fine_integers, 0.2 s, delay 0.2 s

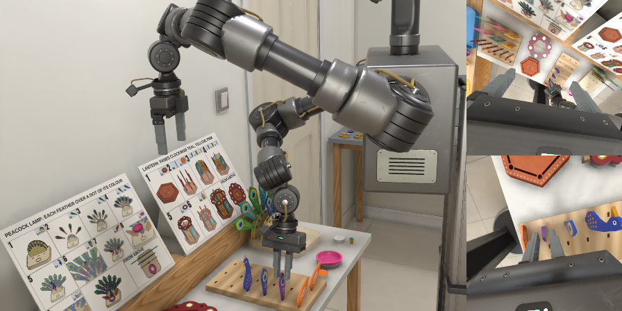R 348 6 844, 5 21 -98, 97 -26 0, 20. L 584 113 1245, 0 0 -100, 0 -100 0, 110. Base. Camera 100 1225 1571, 27 -92 -29, -96 -27 -6
34771,629,84356,-23746,-18287,-2553,1968,58438,11328,124475,-31415,-1,11,11000,0,0,0

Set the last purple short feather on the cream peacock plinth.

34759,713,83885,-23735,-18293,-2574,0,58421,11297,124485,-31417,3,7,11000,4,-1,4
